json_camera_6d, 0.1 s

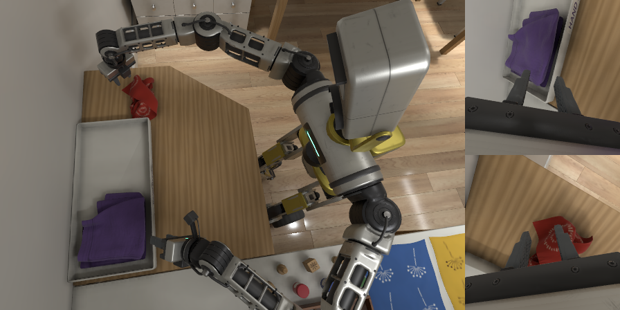R -405 -284 924, -23 18 96, 66 -69 29, 40. L -198 238 706, -76 1 64, 64 15 76, 41. Base. Camera 1688, 8 -32 -94
{"right": {"position": [-0.405, -0.284, 0.924], "rotation": [-0.714, -0.699, -0.044, 0.660, -0.693, 0.290], "gripper": 0.040}, "left": {"position": [-0.198, 0.238, 0.706], "rotation": [0.087, -0.989, 0.119, 0.638, 0.148, 0.755], "gripper": 0.041}, "base": [0.000, 0.000, 0.000]}

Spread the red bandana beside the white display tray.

{"right": {"position": [-0.409, -0.282, 0.936], "rotation": [-0.708, -0.705, -0.042, 0.667, -0.686, 0.290], "gripper": 0.040}, "left": {"position": [-0.198, 0.238, 0.706], "rotation": [0.087, -0.989, 0.119, 0.638, 0.148, 0.756], "gripper": 0.041}, "base": [0.000, 0.000, 0.000]}
